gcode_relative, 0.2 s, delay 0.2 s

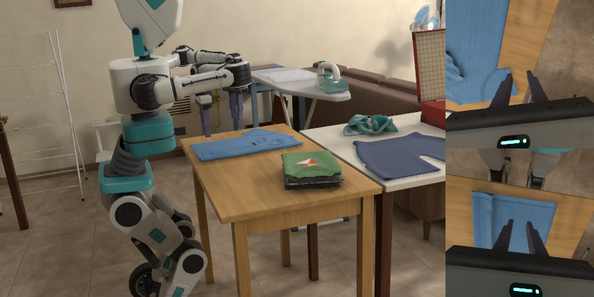R 283 41 76, 1 0 -100, 1 100 0, 33. L 467 222 80, -2 0 -100, -40 92 1, 37. Base. Camera -39 -1706 582, 20 93 -31, 97 -24 -9

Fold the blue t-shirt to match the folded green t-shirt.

T1 G91 G1 X-7.7 Y25.7 Z-9.4
T2 G91 G1 X18.8 Y-7.9 Z-10.6 A0.0 B0.3 C2.0 S35.4
